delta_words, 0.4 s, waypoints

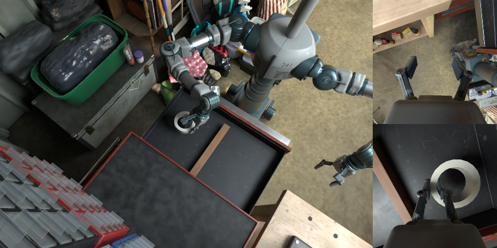R 29 1123 382, -34 91 -22, -57 -1 82, 19. L 619 1098 155, -31 93 -21, -57 0 82, 80. Base. Camera 2055, 1 94 34, 100 -1 0

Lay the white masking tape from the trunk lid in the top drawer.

R right 17 down 56 near 11 tipaway 0 close 19 L up 1 tipaway 0 B500500500
